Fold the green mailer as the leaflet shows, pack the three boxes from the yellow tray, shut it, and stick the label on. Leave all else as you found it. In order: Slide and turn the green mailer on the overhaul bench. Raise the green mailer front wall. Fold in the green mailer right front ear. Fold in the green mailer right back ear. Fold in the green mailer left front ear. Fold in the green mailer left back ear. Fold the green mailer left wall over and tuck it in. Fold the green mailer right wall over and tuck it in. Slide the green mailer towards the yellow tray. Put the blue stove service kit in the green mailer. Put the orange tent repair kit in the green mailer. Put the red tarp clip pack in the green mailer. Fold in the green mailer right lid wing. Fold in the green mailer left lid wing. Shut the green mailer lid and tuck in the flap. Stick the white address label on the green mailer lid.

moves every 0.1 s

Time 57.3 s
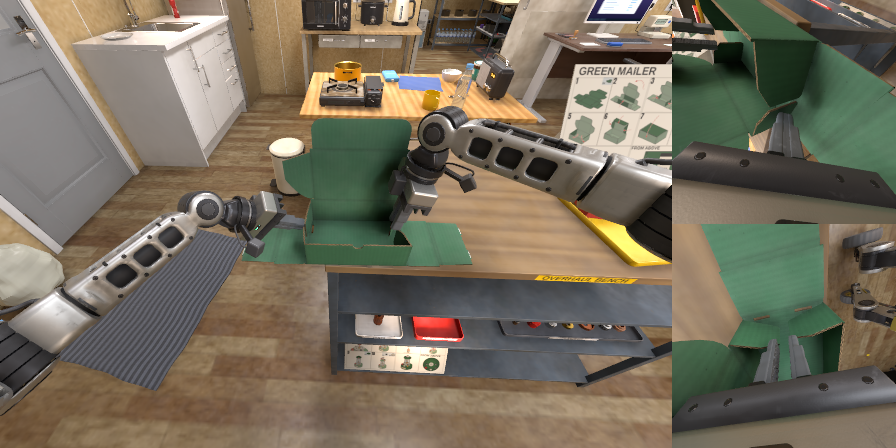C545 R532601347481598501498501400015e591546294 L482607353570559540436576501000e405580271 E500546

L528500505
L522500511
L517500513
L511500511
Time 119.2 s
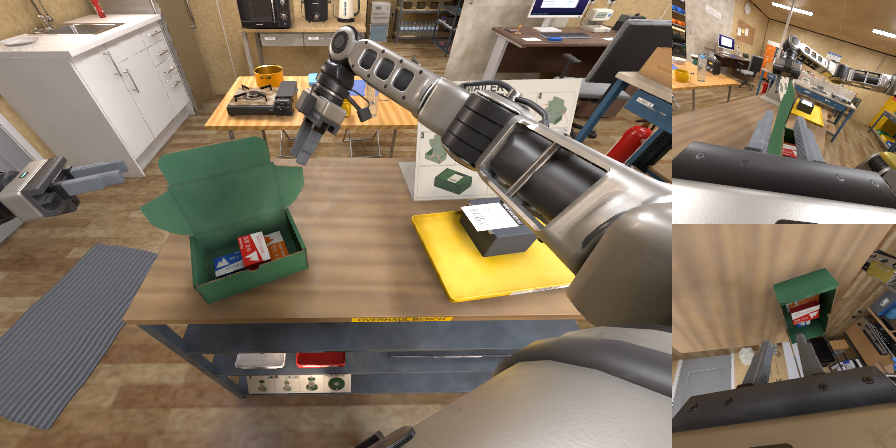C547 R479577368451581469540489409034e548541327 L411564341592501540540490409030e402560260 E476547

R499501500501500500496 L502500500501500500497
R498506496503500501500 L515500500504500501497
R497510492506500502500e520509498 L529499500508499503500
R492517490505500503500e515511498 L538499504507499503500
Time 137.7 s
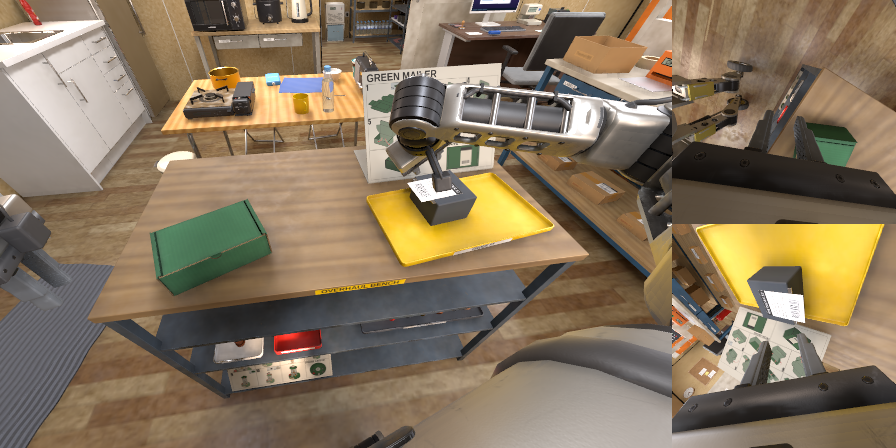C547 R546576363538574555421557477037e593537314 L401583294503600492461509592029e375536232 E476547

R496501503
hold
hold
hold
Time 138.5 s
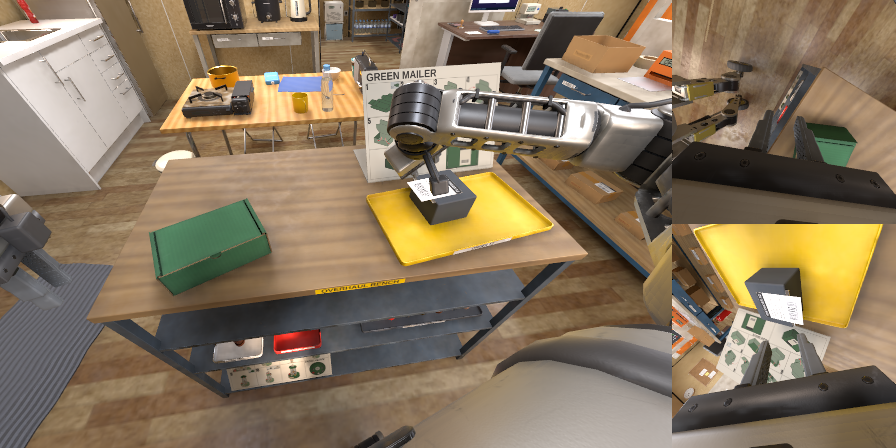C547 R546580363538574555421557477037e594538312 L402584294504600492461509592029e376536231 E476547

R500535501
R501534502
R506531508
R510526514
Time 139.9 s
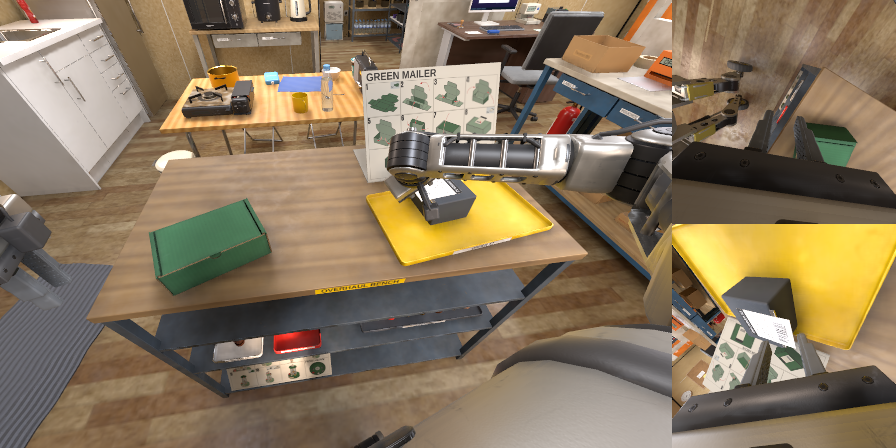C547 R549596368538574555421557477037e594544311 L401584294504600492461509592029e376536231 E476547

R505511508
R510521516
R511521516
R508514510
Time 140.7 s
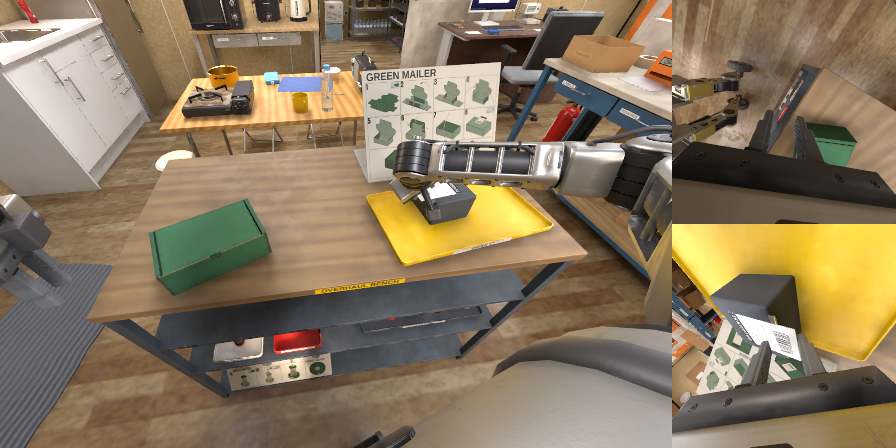C547 R553603374538574555421557477037e594545310 L401584294504600492461509592029e376536231 E476547

R501489500
R502490500500500500481
R502494501
R501497501
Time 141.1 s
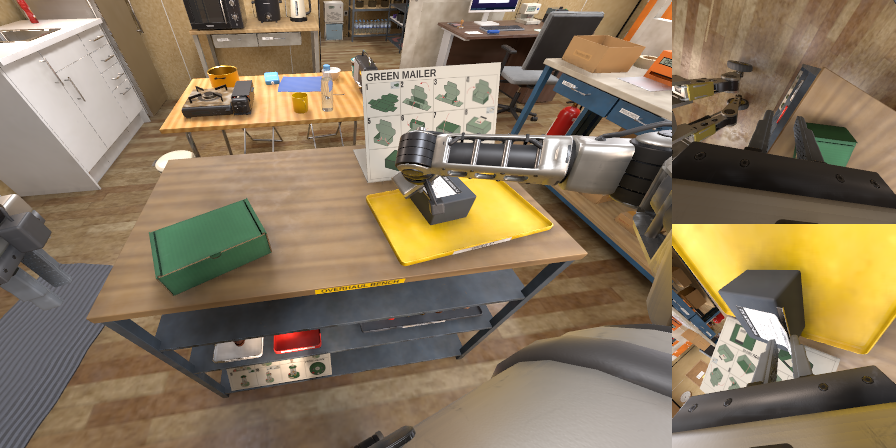C547 R554599374538574555421557477018e595544310 L401584294504600492461509592029e376536231 E476547

hold
hold
R500500500500500500482
hold
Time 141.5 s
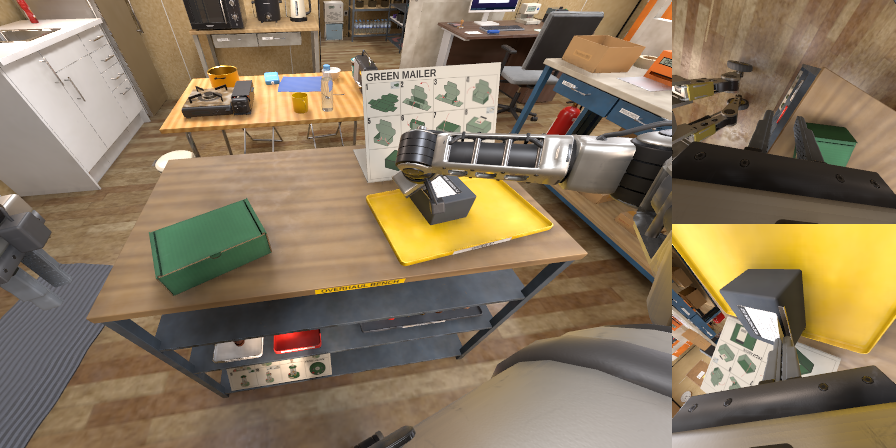C547 R554599374538574555421557477000e595544310 L401584294504600492461509592029e376536231 E476547

R500499500
R503491501
R508480502e507488497
R515468504
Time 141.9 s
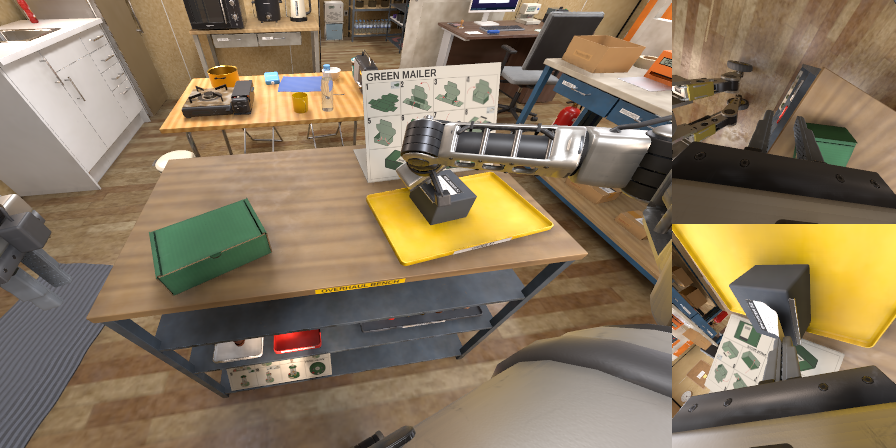C547 R557593375538574555421557477000e597541309 L402584294504600492461509592029e376536231 E476547

R519462505
R517455505
R512455504
R507471502
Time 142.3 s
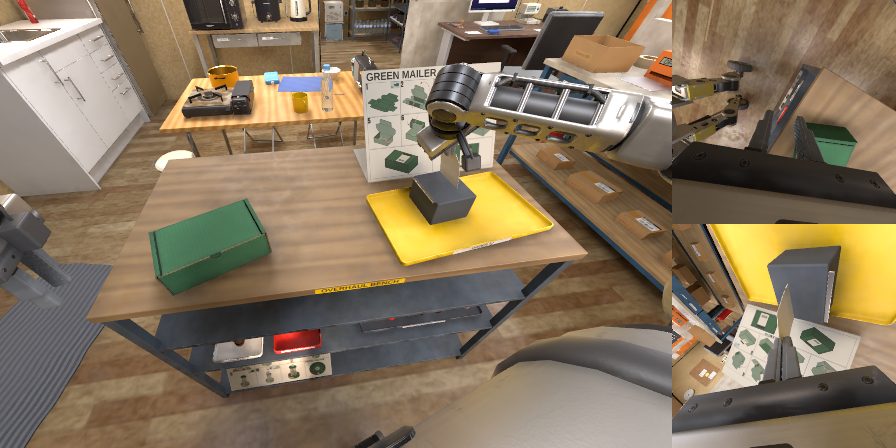C547 R563575377538574555421557477000e601535306 L401583294504600492461509592029e376536231 E476547

R503490501
hold
hold
R475501496500492499500 L503508518504498495500
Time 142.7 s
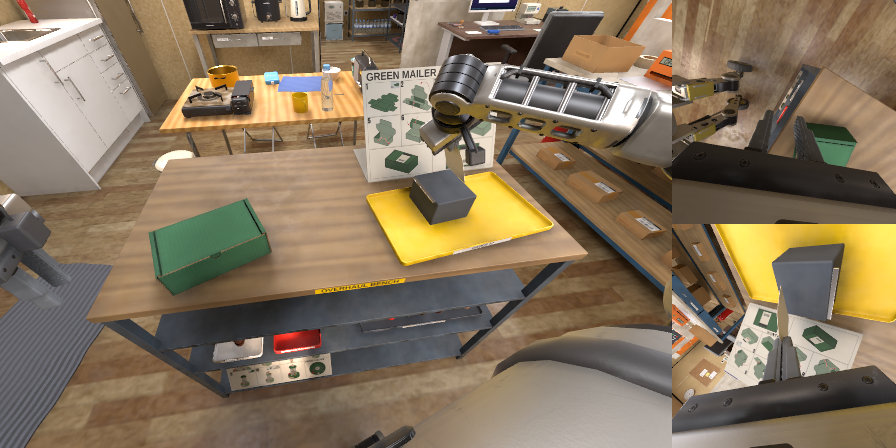C547 R562574377538574555421557476000e602535305 L402584295504600492461509592029e376536231 E476547

R451503491501484498500 L506517537508496490510
R440504489501480498500 L507521546509495488500
R441504488501480498500e480503516 L508520546510494488500
R441504487501479498500 L509519545511494488500
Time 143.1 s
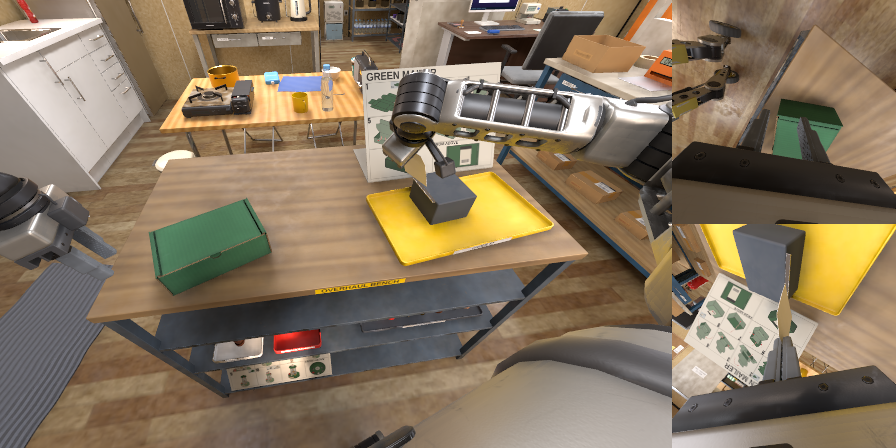C547 R537576372522572565433560456000e595537311 L405592314522597506455504589039e379541238 E476547

R441504487501479499500 L508520545511495488500
R441504487501479499500 L507520546510495488500
R441503486502478500500 L507519543509496490500
R440503486503477500500e477505512 L504518527506497494500
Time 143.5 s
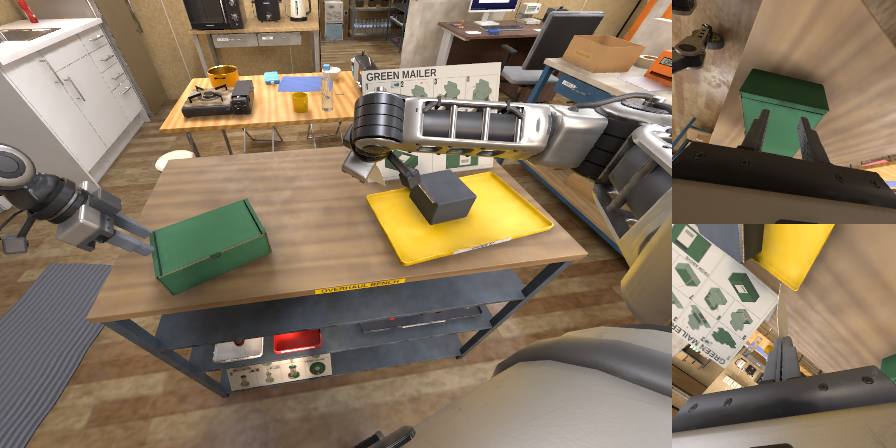C547 R512577366501571571451562439000e584540318 L408601332536591520450501586039e386548247 E476547

R441502485503476500500e476502511 L501517510
R440501484504475500500e476502510 L500514501
R440500484504473500500 L500510500
R440501483505472500500
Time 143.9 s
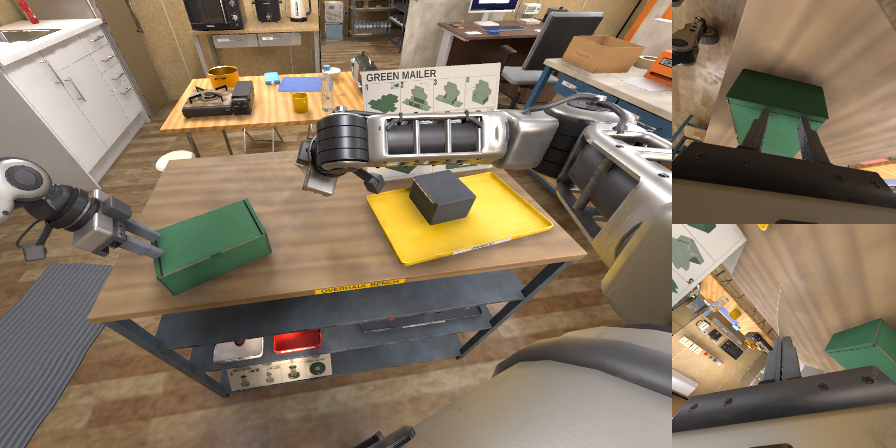C547 R486578360474567570477566429000e574541323 L408605333536591522449500586039e388551249 E476547

R440501483506471501500 L500504500
R440502482507469501500
R440502481508469501500e479501505
R441505480508470501500
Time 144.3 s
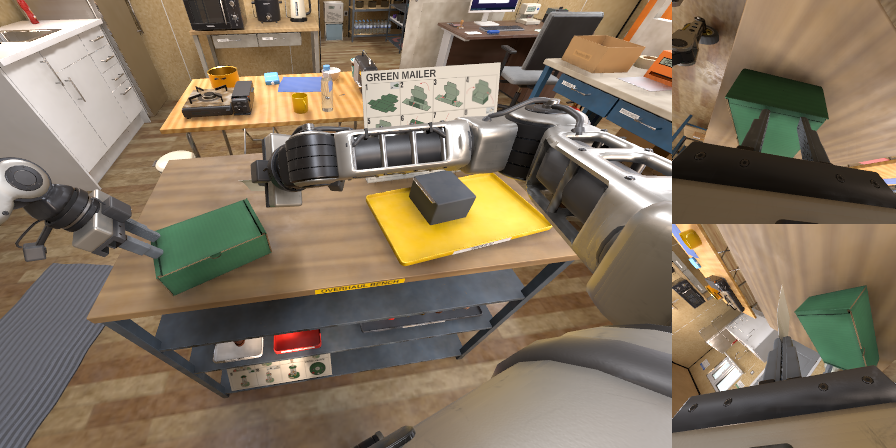C547 R460579352445559559508574433000e564543325 L408605333536591522449500586039e387551249 E476547

R442506481508472500500
R443509481508474500500
R447511482507478500500
R467517489505487500500
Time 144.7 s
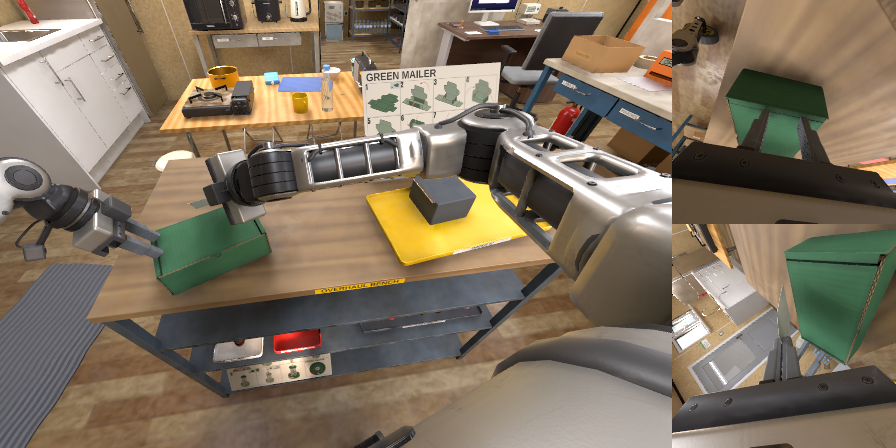C547 R437583344427554542529580448000e550545326 L408605333536591522449500586039e388551249 E476547

R489520496502495500500
R503521496
R507519493
R506518491
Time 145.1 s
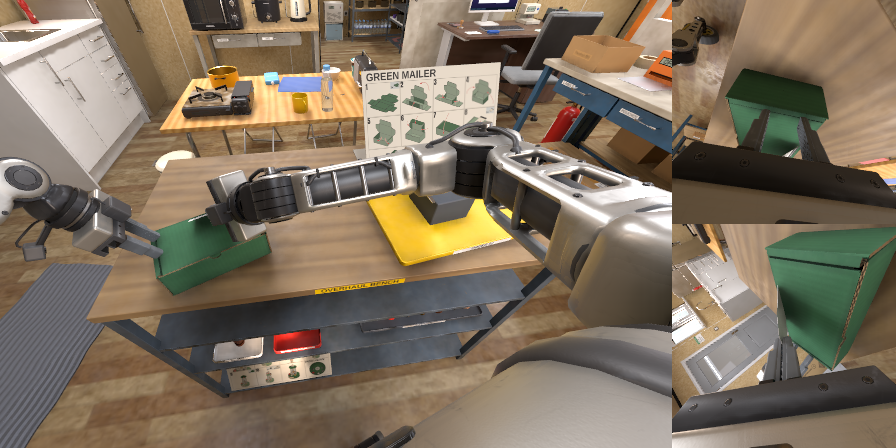C547 R438591341426553542530581450000e549550325 L408605333536591522449500586039e387551249 E476547

R505517492
R504518493e503509497
R504519494
R503519497
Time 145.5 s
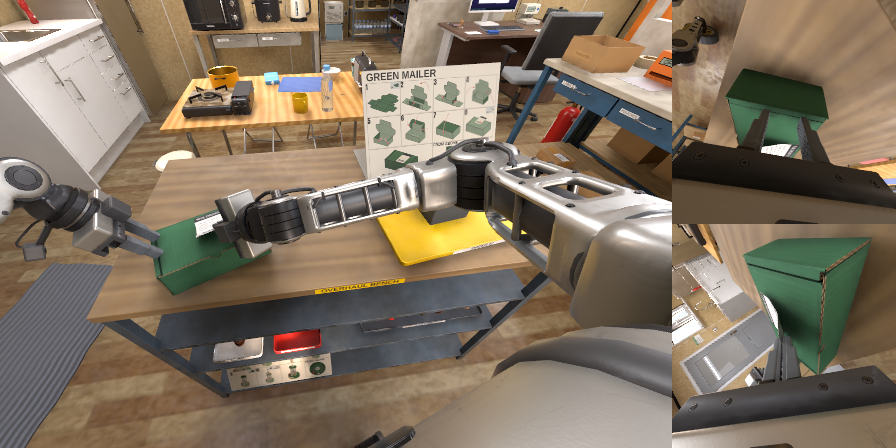C547 R440599338426553542530581450000e551555323 L408605333536591522449500586039e387551249 E476547

R502518498
R500511500
R499504500500500500514
hold
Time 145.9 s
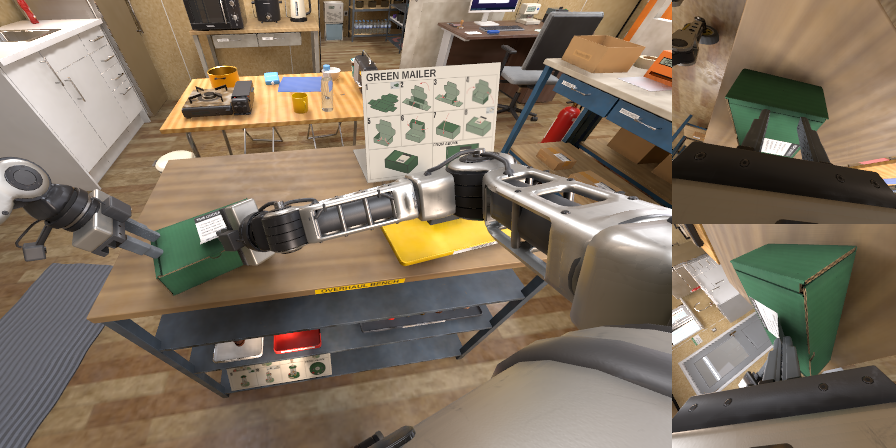C547 R440602338426553542530581450000e551558322 L408605333536591522449500586039e387551249 E476547

R500500500
hold
hold
hold
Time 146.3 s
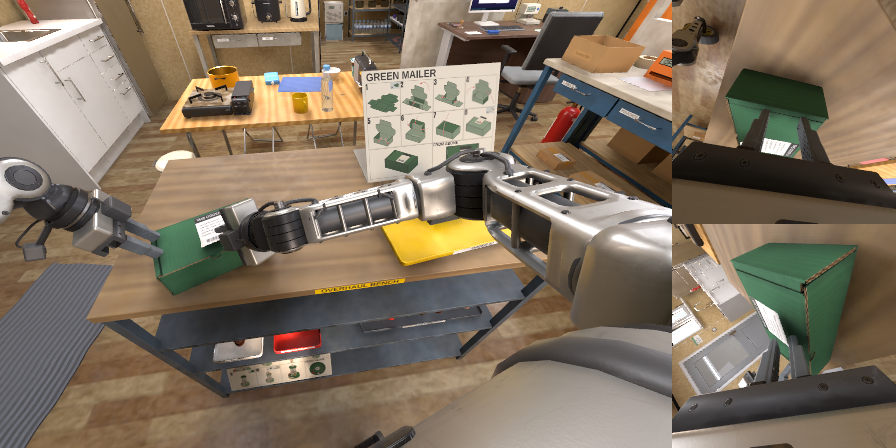C547 R440602338426553542530581450014e551558322 L408605333536591522449500586039e387551249 E476547

R501500500
R508495496
R516489492
R520484490
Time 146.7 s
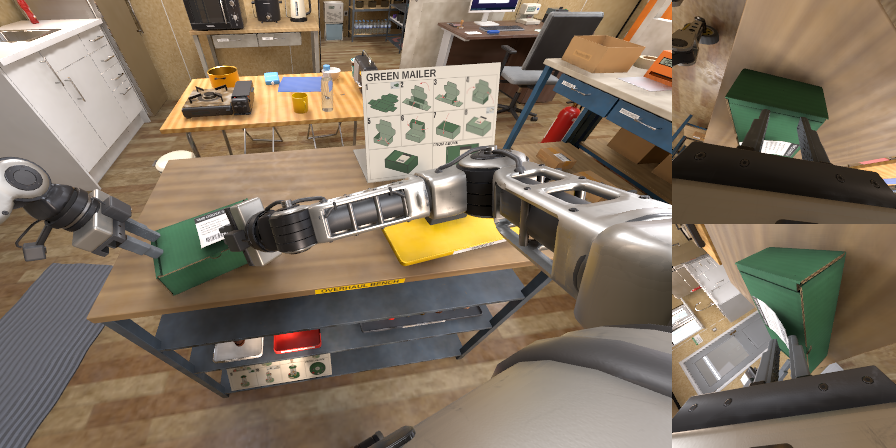C547 R445599335426553542530581450014e554557322 L408605333536591522449500586039e387551249 E476547

R519485490
R512491493
R504497498
hold
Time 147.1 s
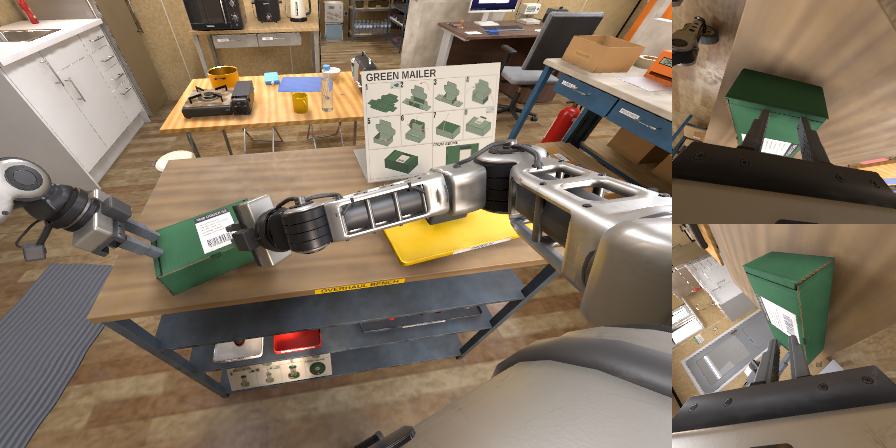C547 R449596333426553542530581450014e560555322 L408605333536591522449500586039e387551249 E476547

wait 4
R500501500
hold
hold
hold
R487505513496505493500
R474509526492510485486
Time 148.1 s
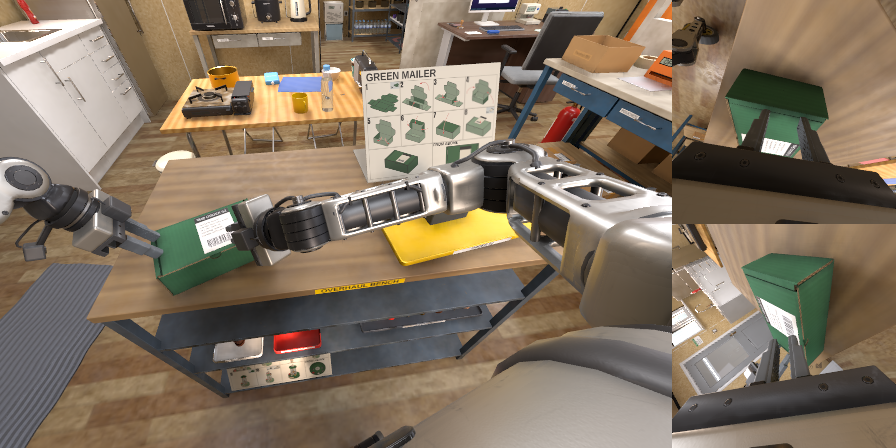C547 R447597335429557542532579447014e556554323 L408605333536591522449500586039e387551249 E476547

R470509529490511481500
R474509527490511480500
R478507525490510480500
R480506522490508481500
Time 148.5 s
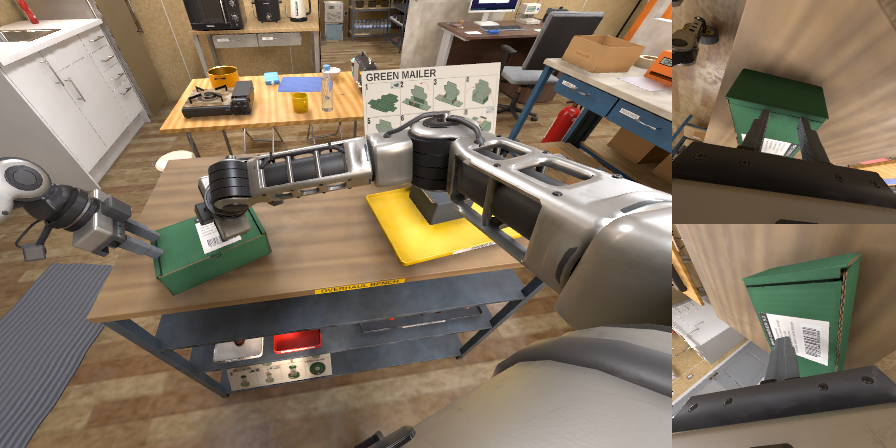C547 R436600347456580541542559431000e531546324 L408605333536591522449500586039e387551249 E476547

R483505518491507483500
R486505515492506485500
R488505512493505487500
R494511507496503492500
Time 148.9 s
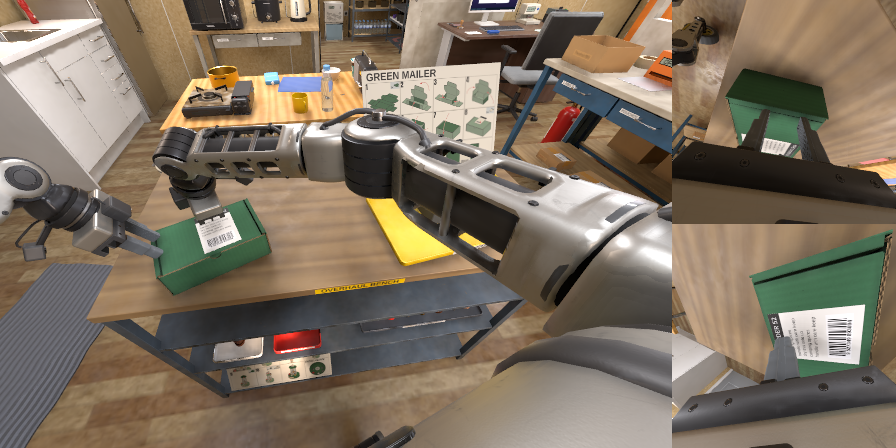C547 R429603353479592533547539421000e510543316 L408605333536591522449500586039e387551249 E476547

R498515503
R501512503
R500504502
R501496502500500500500
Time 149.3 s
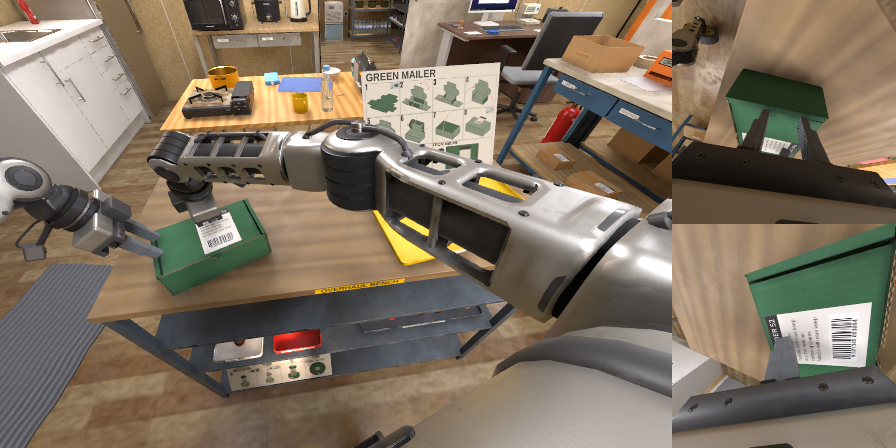C547 R429606354481593532547538420000e507544313 L408605333536591522449500586039e387551249 E476547

R502490499
R509493486e518493513
R516503474
R514511480
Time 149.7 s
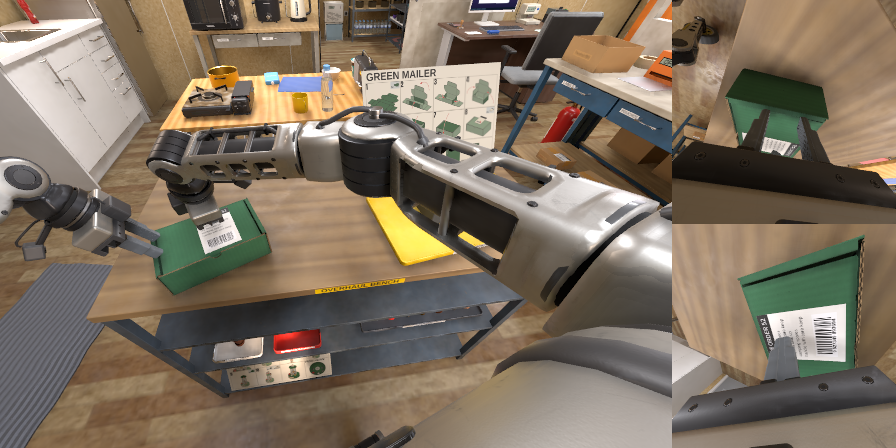C547 R431603349481593532547538420000e513542318 L408605333536590522449500586039e387551249 E476547

R506512492
R501509499
R499504500
R499496500
